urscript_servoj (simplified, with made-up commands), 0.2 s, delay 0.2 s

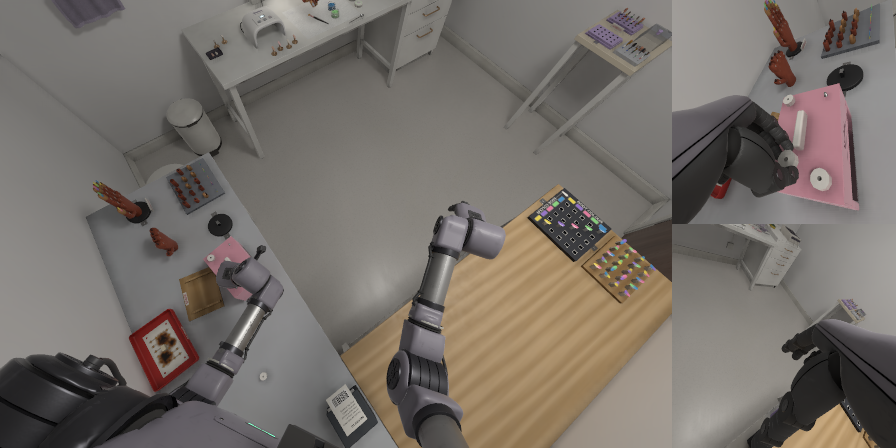R joints 20 -12 81 -13 -64 2, 597 -185 315, 0 0 -100, 100 0 0, 96, tips 15 -12 123, 26 105 124, 5 106 125, -16 106 122, -40 102 103. L joints -20 0 91 -36 -80 109, 247 377 165, 2 -1 -100, 17 -99 1, 16, tips 15 -32 124, 22 -64 125, 5 -62 125, -12 -43 55, -28 -40 51. Torso joints 745. Base. Camera 212 21 1052, 34 14 -93, 38 -93 0
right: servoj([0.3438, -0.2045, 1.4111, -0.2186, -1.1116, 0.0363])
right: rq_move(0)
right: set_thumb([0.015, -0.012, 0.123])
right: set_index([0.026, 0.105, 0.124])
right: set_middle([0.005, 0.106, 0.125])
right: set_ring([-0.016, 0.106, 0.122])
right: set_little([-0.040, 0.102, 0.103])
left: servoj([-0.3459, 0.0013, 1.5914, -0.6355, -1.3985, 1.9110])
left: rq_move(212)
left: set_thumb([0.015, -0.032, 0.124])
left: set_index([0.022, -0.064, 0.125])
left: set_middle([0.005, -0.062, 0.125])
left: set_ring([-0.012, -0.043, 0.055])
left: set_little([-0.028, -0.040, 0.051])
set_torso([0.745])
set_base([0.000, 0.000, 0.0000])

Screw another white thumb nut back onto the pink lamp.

right: servoj([0.3437, -0.2044, 1.4112, -0.2176, -1.1128, 0.0361])
left: servoj([-0.2180, 0.0849, 1.5333, -0.2764, -1.8482, 2.5251])
left: rq_move(251)
left: set_thumb([0.015, -0.041, 0.122])
left: set_index([0.022, -0.060, 0.124])
left: set_middle([0.005, -0.057, 0.123])
left: set_ring([-0.012, -0.042, 0.056])
left: set_little([-0.027, -0.040, 0.051])
set_base([0.000, 0.000, 0.0001])
